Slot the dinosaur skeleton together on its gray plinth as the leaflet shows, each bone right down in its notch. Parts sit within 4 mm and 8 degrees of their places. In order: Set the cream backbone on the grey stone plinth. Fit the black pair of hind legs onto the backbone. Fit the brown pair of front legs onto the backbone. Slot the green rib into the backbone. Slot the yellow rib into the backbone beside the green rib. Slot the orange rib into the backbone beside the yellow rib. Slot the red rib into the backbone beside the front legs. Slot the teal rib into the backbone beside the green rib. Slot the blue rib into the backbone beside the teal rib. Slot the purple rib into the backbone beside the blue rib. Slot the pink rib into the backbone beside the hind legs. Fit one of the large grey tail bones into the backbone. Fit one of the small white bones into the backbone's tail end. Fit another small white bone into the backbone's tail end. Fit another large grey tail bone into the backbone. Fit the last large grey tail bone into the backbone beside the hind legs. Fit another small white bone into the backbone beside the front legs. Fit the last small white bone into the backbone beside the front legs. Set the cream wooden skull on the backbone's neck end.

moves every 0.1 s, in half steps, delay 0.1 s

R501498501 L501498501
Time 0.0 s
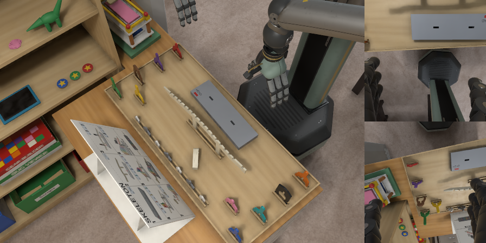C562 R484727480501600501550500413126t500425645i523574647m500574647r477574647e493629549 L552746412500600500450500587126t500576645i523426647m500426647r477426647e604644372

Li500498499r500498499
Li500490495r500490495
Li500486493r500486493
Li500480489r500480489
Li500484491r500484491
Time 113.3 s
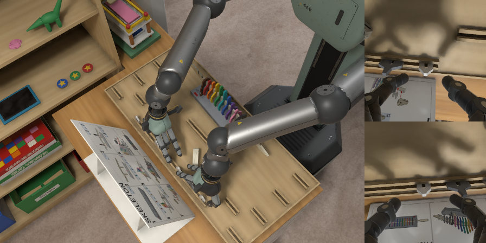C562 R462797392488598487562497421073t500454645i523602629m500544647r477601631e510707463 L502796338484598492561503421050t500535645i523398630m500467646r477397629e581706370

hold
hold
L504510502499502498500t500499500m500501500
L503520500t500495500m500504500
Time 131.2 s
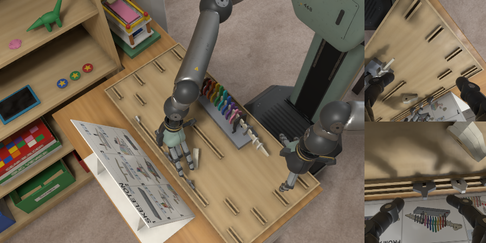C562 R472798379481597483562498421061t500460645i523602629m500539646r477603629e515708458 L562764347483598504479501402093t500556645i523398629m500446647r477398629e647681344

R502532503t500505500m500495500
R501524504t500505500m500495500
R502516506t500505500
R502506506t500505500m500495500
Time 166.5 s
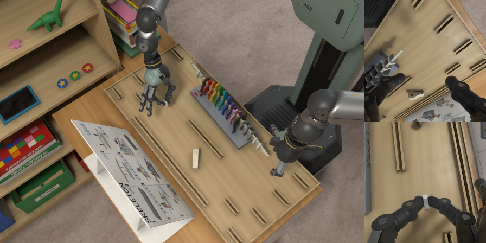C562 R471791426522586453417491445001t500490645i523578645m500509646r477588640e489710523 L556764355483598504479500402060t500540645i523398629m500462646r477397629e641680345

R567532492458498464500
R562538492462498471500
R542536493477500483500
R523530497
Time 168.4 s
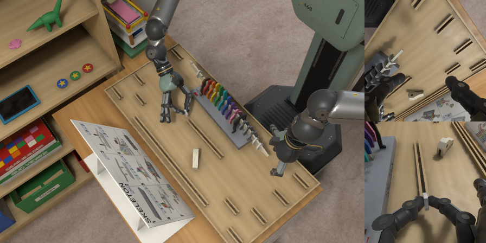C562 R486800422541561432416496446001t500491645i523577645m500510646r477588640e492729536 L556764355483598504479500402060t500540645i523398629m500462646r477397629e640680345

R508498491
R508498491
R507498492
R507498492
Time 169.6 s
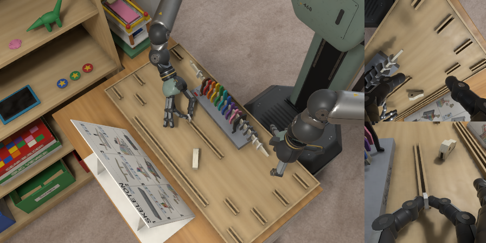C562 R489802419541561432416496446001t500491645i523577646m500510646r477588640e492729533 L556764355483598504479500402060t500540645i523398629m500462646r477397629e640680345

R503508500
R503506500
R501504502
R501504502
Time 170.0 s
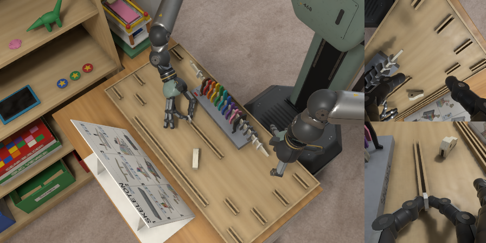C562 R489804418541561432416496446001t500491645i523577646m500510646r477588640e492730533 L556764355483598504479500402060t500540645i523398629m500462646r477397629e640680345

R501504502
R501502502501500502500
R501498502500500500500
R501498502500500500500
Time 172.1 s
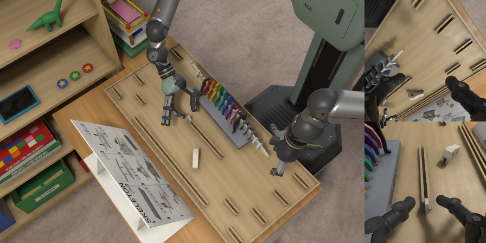C562 R489796418545565439422495437034t500474645i523596634m500526647r477597634e491726531 L556764355483598504479500402060t500540645i523398629m500462646r477397629e640680345

R502462493524446525500i500505496m500505500r500504497
R504466495521444527500r500504496
R504466495520444530500r500503498e521408373
R505466496517446532500e532416387
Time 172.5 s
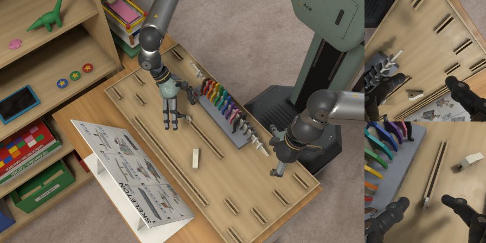C562 R490789418549581469454495412048t500467645i523602629m500532647r477601631e490709507 L556764355483598504479500402060t500540645i523398629m500462646r477397629e640680345

R504466495514444535500e537426401
R505476496508444534500e537440421
R506484495506446534500
R506502498501446534500
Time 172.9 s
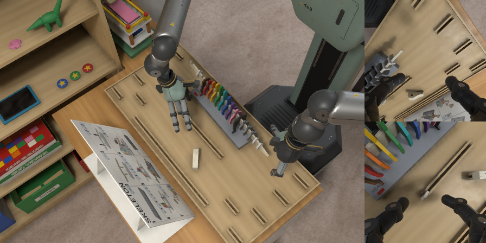C562 R490783417534594494495496400048t500466645i523602629m500532647r477602630e497693488 L556764355483598504479500402060t500540645i523398629m500462646r477397629e640680345

R504518499498446534500
R506526501494444535500
R506526501490446533500
R504530505486446531500
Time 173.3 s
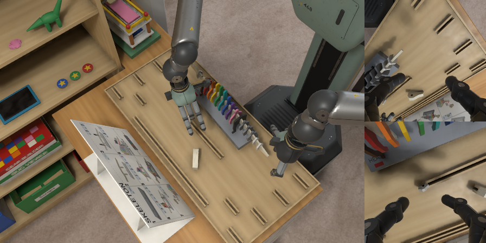C562 R490788416510599501537497407048t500466645i523602629m500532647r477601630e501686483 L556764355483598504479500402060t500540645i523398629m500462646r477397629e640680345

R504532505484452528500e487508525
R504538505489468519500e487522515
R502534503495488506500
R500522500
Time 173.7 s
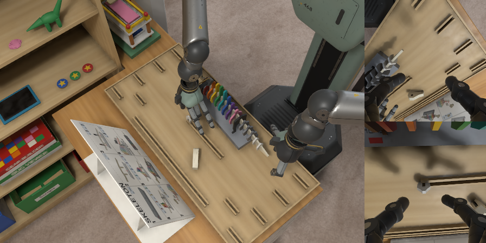C562 R490795417495600493562497422048t500466645i523602629m500532647r477601630e498687488 L556764355483598504479500402060t500540645i523398629m500462646r477397629e641680345

R501506502500500500500
hold
hold
R500498503
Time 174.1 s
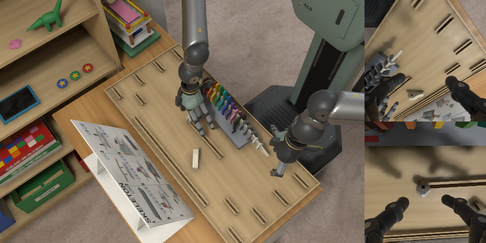C562 R491797416495600492563497422048t500466645i523602629m500532647r477601630e498688487 L556764355483598504479500402060t500540645i523398629m500462646r477397629e640680345

hold
R500506503t500504500m500496500
R501516504502502499500t500506500m500495500
R501524504m500495500
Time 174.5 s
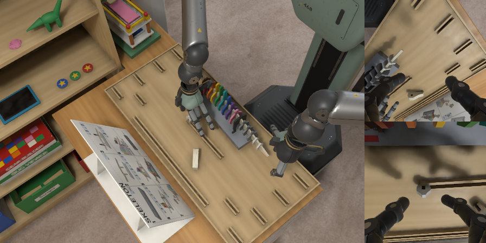C562 R490798416495600492563497422046t500467645i523602629m500531647r477601630e498689487 L556764355483598504479500402060t500540645i523398629m500462646r477397629e640680345

R501526504500502500500t500506500m500495500
R500524503t500506500m500495500
R501518502t500506500m500495500
R501510502t500506500m500495500
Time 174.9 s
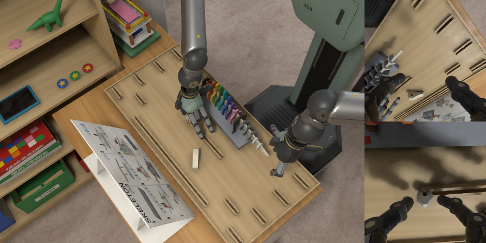C562 R490804417495600493562498421033t500474645i523602629m500525647r477601630e498693486 L556764355483598504479500402060t500540645i523398629m500462646r477397629e640680345

R501504502t500506500m500495500
Rt500506500m500495500
Rt500506500m500495500
Rt500503499m500496499
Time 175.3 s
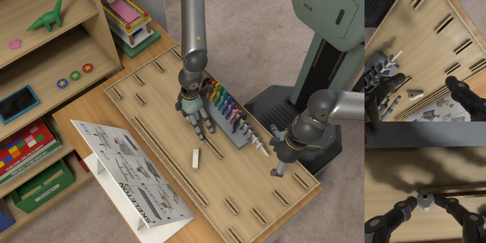C562 R490805417495600493562498421024t500480646i523602629m500521647r477601630e497694486 L556764355483598504479500402060t500540645i523398629m500462646r477397629e640680345

Rt500507497i500496503m500488496r500499501
Rt500511495i500494505m500481492r500496504
R501498504t500513495i500494505m500479492r500492506
Rt500513495i500494505m500479492r500492506
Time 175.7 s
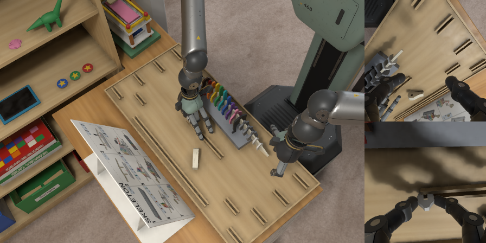C562 R490805417495600493562498421021t500481645i523598633m500519646r477599632e497694486 L556764355483598504479500402060t500540645i523398629m500462646r477397629e641680345

R500498503i500494505r500494505
Ri500493505r500493504
Ri500493504r500493504
R501494502i500494504r500494504
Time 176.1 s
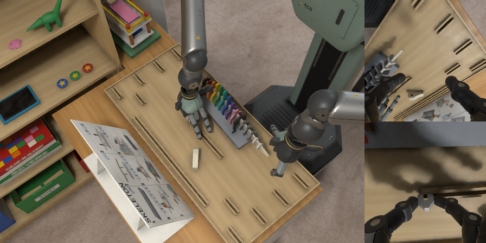C562 R490805417495600493562497421020t500481645i523591638m500519646r477590639e497694486 L556764355483598504479500402060t500540645i523398629m500462646r477397629e641680345

R501472504i500494504r500493504
R501444504500494500500i500493504r500493504
R501414504500476500500i500496502r500496502e509444515
R503392508500456500500r500497501e516426521
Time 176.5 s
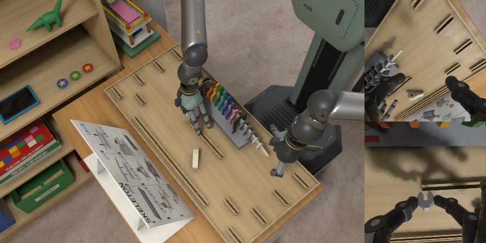C562 R490797417495600493565497424020t500481645i523584643m500519646r477582643e497690488 L556764355483598504479500402060t500540645i523398629m500462646r477397629e640680345

R506384511500444500500i500498501r500497501e519422528
R508390517500438500500
R508400524502438499500
R510406530502438499500
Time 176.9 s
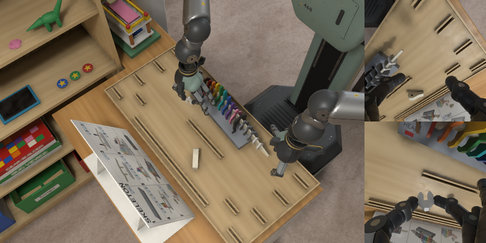C562 R491773419499600491591497458020t500481645i523581644m500519646r477579644e501674495 L556764355483598504479500402060t500540645i523398629m500462646r477397629e641680345

R519418544500438500500e511458547
R525432559500438500500e505468559
R529466574500438500500
R533502583502438499500
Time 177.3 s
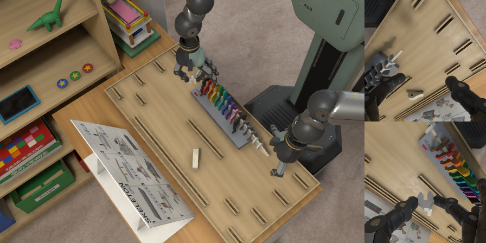C562 R495757430503600491600498503020t500481645i523581644m500519646r477579644e504663506 L556764355483598504479500402060t500540645i523398629m500462646r477397629e640680345

R535540582502440499500e481524560
R530564572500442500500e472544549
R521574554502452499500e469554529
R515572539502464499500e474552512
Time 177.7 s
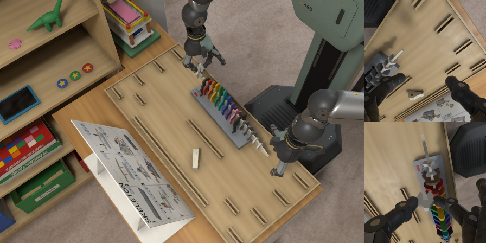C562 R502766446507600493589497546020t500481645i523581644m500519646r477579644e500667521 L556764355483598504479500402060t500540645i523398629m500462646r477397629e640680345

R510558523500480500500
R505538509
R504518502
hold
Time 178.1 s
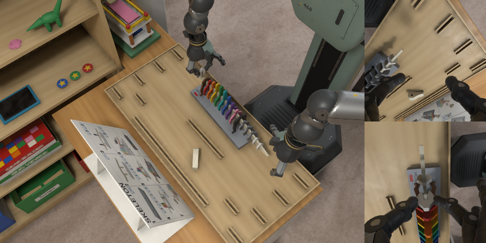C562 R504778450508600494582497557020t500481645i523581644m500519646r477579644e496675523 L556764355483598504479500402060t500540645i523398629m500462646r477397629e640680345

hold
hold
R501500502
R500506500503498500500
R500508500
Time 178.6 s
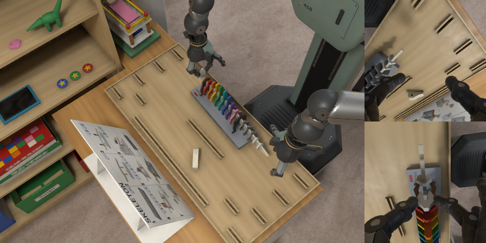C562 R504778450508600495582497557020t500481645i523581644m500519646r477579644e496675522 L556764355483598504479500402060t500540645i523398629m500462646r477397629e640680345

R503510500500500500500
R501510502
R501508502
R501508502
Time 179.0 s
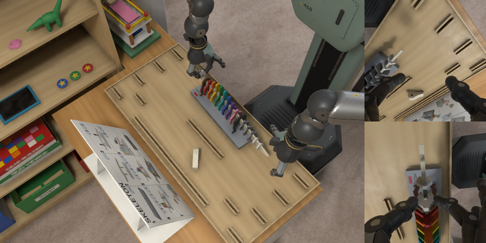C562 R504781450508600495582496557020t500481645i523581644m500519646r477579644e496676521 L556764355483598504479500402060t500540645i523398629m500462646r477397629e640680345

R501508502e495514496
R501508502e492520499
R501510502e492522499
R501510502e493518498
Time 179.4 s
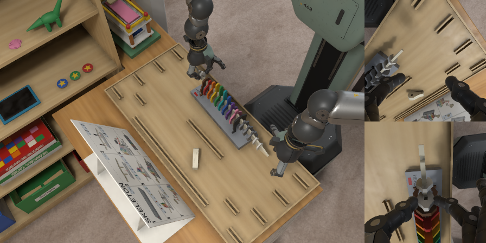C562 R504783450508600495582496557020t500481645i523581644m500519646r477579644e494679521 L556764355483598504479500402060t500540645i523398629m500462646r477397629e640680345

R501510502
R501508502
R501508502
R501508502
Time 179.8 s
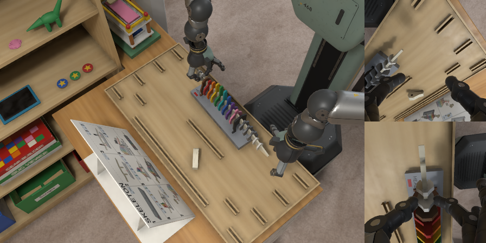C562 R504785450508600495582496557020t500481645i523581644m500519646r477579644e493682521 L556764355483598504479500402060t500540645i523398629m500462646r477397629e640680345

R501510502
R502508503
hold
hold
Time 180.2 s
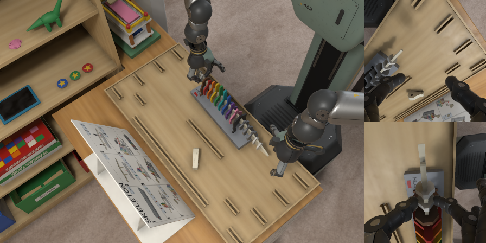C562 R504787450508600495582496557020t500481645i523581644m500519647r477579644e493683520 L556764355483598504479500402060t500540645i523398629m500462646r477397629e640680345

hold
R501498502501500502500t500507498m500489496
Rt500501500m500499500
Rt500499500m500501500
hold
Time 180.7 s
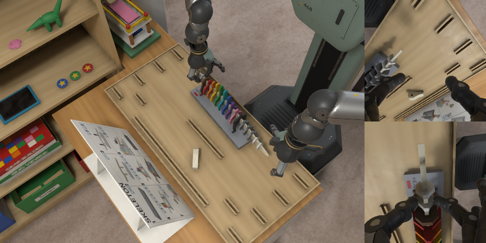C562 R504787450507600496582497557022t500481645i523581644m500520647r477579644e493683519 L556764355483598504479500402060t500540645i523398629m500462646r477397629e640680345

Rt500499500
R501494502t500499500m500500499
R500470500t500495499i500501499m500504499r500502499
R500438497499500498500t500490499i500511493m500508499r500512493
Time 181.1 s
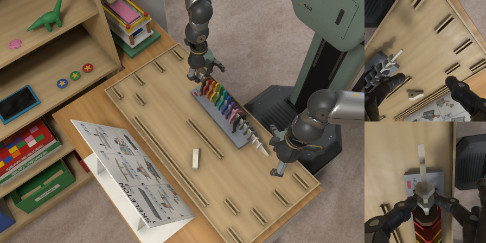C562 R504787450507600496582497557025t500479645i523581644m500521647r477579644e493682520 L556764355483598504479500402060t500540645i523398629m500462646r477397629e640680345

R499406483499502498500i500514492m500508500r500514492
R498388464499506498500t500494500i500513491m500505500r500514492e523444485
R495396431499514498500i500512491r500511492
R492420400499524498500i500509493r500510492
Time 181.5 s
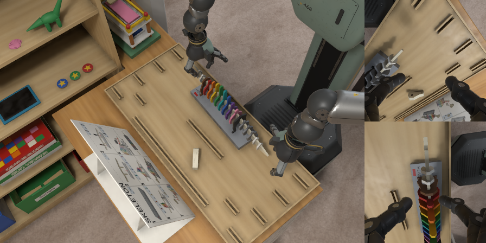C562 R503769446508600495583496556040t500471644i523593637m500529646r477592637e497674520 L556764355483598504479500402060t500540645i523398629m500462646r477397629e640680345

R489458380498530497500i500507494
R487492371496532498500r500505496
R486518370494532499500i500501499m500499500
R487538374493534500500
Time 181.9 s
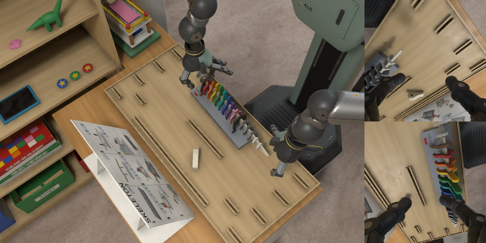C562 R501758421508599492593495537041t500470645i523600631m500529646r477601630e501671500 L556764355483598504479500402060t500540645i523398629m500462646r477397629e640680345

R488556383493534500500i500502498
R487572389493534500500i500504497e531558393
R488586399494532502500e534570400
R489594413494530502500
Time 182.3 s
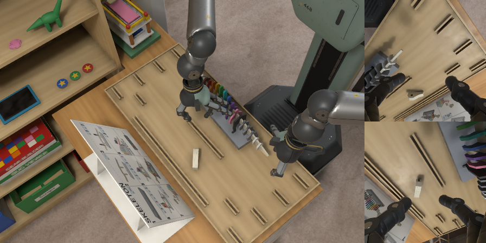C562 R498770394506599487599495513040t500470645i523600632m500528646r477602629e507681476 L556764355483598504479500402060t500540645i523398629m500462646r477397629e640680345

R492598438494526502500i500501499
R494588462494518502500
R495568484497510502500
R498546497
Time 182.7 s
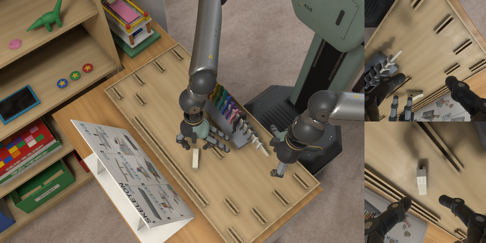C562 R496790378503599483600496495040t500470645i523603629m500528646r477602629e513697461 L556764355483598504479500402060t500540645i523398629m500462646r477397629e640680345

R500524503
hold
hold
hold
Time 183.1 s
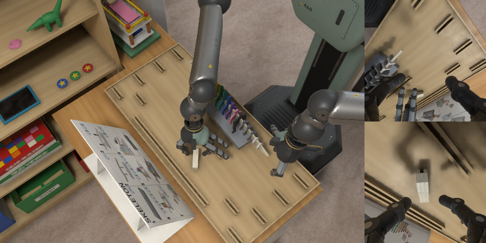C562 R496796377502598483600497493040t500470645i523602629m500528646r477602629e514702460 L556764355483598504479500402060t500540645i523398629m500462646r477397629e640680345

hold
R500510503502500499500t500501500m500499500
R498520501504502499500t500504500m500496500
R498526501
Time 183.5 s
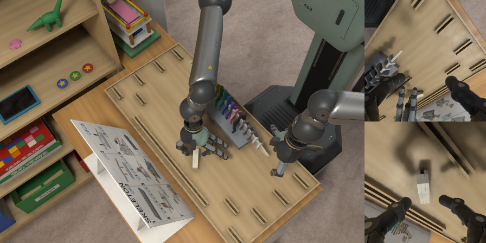C562 R496798377503599484600496493040t500470645i523602629m500528646r477602629e514702459 L556764355483598504479500402060t500540645i523398629m500462646r477397629e640680345

R501526502t500504500m500496500
R501522504t500504500m500496500
R501514504t500504500m500496500
Rt500504500m500496500
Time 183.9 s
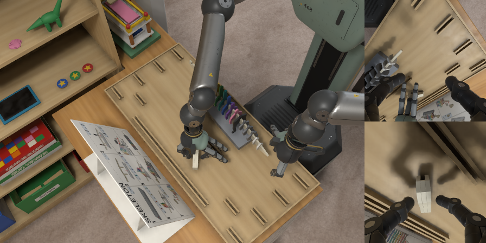C562 R496803377503599485600496492030t500475645i523602629m500523646r477602629e516707457 L556764355483598504479500402060t500540645i523398629m500462646r477397629e640680345

R501500504t500504500m500496500
Rt500504500m500496500
Rt500504500m500496500
Rt500504500m500496500
Rt500504500m500496500
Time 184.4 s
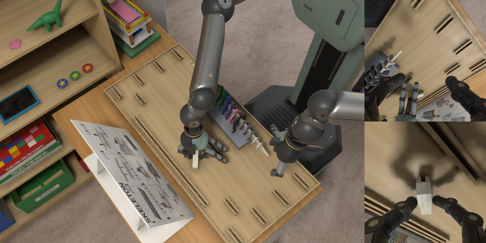C562 R496804377502599485600496492020t500480645i523602629m500517646r477602629e516707457 L556764355483598504479500402060t500540645i523398629m500462646r477397629e640680345

Rt500504500m500496500
R501494504t500499500m500499500
R500476510t500504498i500498502m500492497r500499501
R499458521500504500500t500508497i500494505m500485494r500494505
R494448555500522500500t500512495m500481492
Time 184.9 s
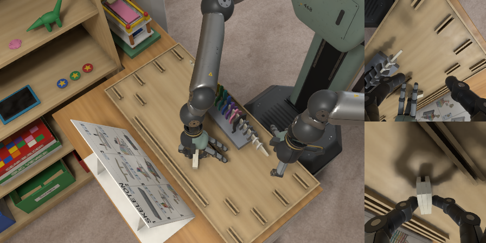C562 R496802378502599485600496492016t500482645i523602629m500515647r477602629e515706458 L556764355483598504479500402060t500540645i523398629m500462646r477397629e640680345

R493442586499542498500i500494505m500483493r500494505e434454588
R491442603499556498500t500513495i500494505r500494505e435458603
R492448604499562498500i500494505m500483493r500493505e447472599
R493454599500566500500i500493505r500493505e460480589
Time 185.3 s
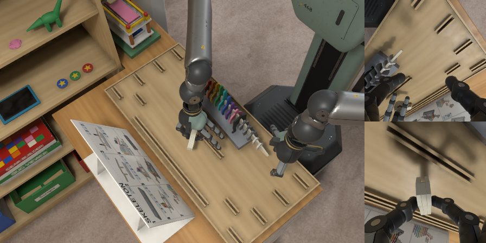C562 R494790393498599484594497466013t500483644i523596635m500514646r477596635e502696475 L556764355483598504479500402060t500540645i523398629m500462646r477397629e640680345

R492458595500566500500t500512496r500493504e471480578
R494464590502564499500m500482492r500493504e481474567
R491464590502564499500i500498501r500493504e492454562
R491468590500564500500i500497501r500493504e500448556
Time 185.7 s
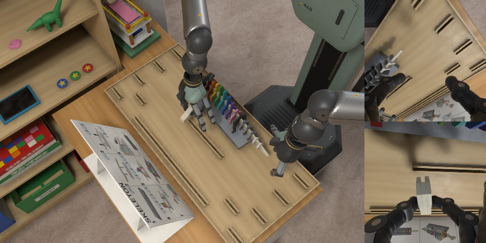C562 R491781414490599486566496425013t500483644i523589640m500514646r477587641e495691494 L556764355483598504479500402060t500540645i523398629m500462646r477397629e641680345

R494468590500566500500e503452556
R494470590499566498500i500496502r500496502e504462555
R491472593500566500500i500494503e507460555
R489474597502566499500e508466557
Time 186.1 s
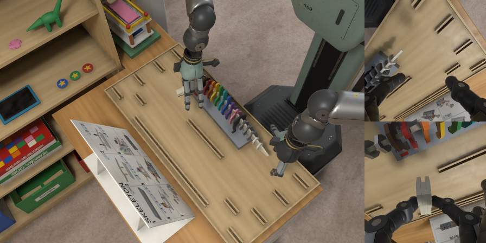C562 R489775433484598492524496403013t500483644i523585641m500514646r477581644e495680508 L556764355483598504479500402060t500540645i523398629m500462646r477397629e641680345

R490476599502564499500e511466560
R490484606500564500500i500496502r500498500e508480567
R490490609500564500500e505498572
R490510596502552499500e499516561
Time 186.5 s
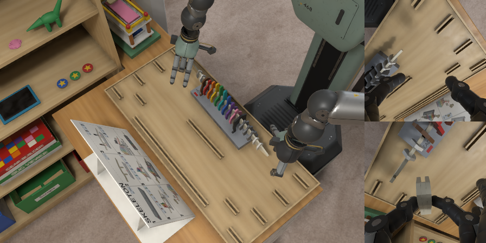C562 R486770455482598500475496403013t500483644i523580644m500514646r477579645e497673523 L556764355483598504479500402060t500540645i523398629m500462646r477397629e640680345

R493526579502540499500e497524548
R495532546503522500500
R499532518
R502520506
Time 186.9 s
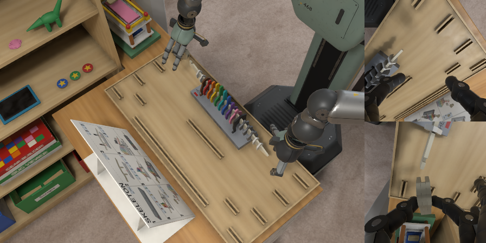C562 R484774471483598506447496415013t500483644i523578645m500514646r477578645e496677535 L556764355483598504479500402060t500540645i523398629m500462646r477397629e640680345

hold
hold
hold
hold
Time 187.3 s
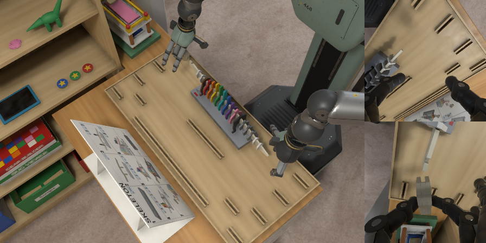C562 R485777472483598507447497415013t500483644i523578645m500514646r477578645e496679534 L556764355483598504479500402060t500540645i523398629m500462646r477397629e640680345

R502498499
hold
hold
hold
R505500494
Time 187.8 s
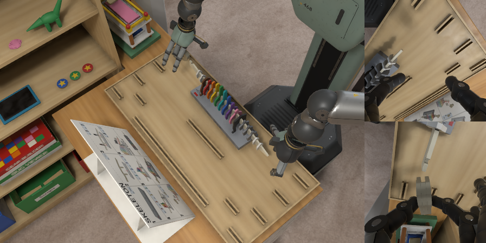C562 R485777472483598507447497415013t500483644i523578645m500514646r477578645e496679534 L556764355483598504479500402060t500540645i523398629m500462646r477397629e640680345

R509502488
R508500491
R506498495498500501500
R506498501
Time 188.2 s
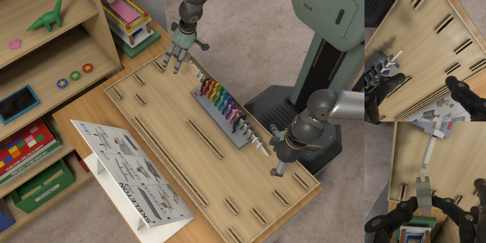C562 R486777470483598507447497415013t500483644i523578645m500514646r477578645e495679532 L556764355483598504479500402060t500540645i523398629m500462646r477397629e640680345

R505498504500502500500
R506498505500510500500
R508498507500518500500
R508500507500526500500
